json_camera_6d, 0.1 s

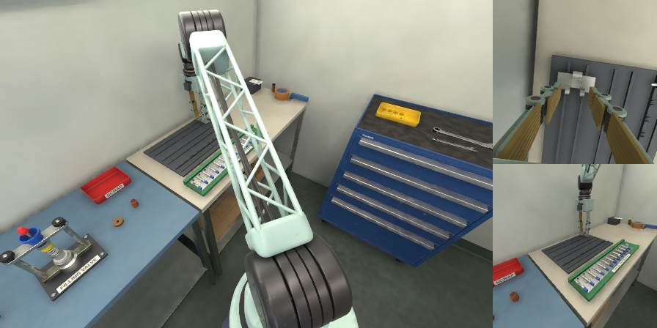R -275 -295 1247, 0 72 69, 82 39 -41, 55. Camera 726, 0 -72 -70
{"arm": {"position": [-0.275, -0.295, 1.247], "rotation": [0.567, -0.574, 0.591, 0.824, 0.391, -0.410], "gripper": 0.055}}

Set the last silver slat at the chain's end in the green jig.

{"arm": {"position": [-0.275, -0.294, 1.247], "rotation": [0.567, -0.575, 0.590, 0.824, 0.396, -0.405], "gripper": 0.055}}
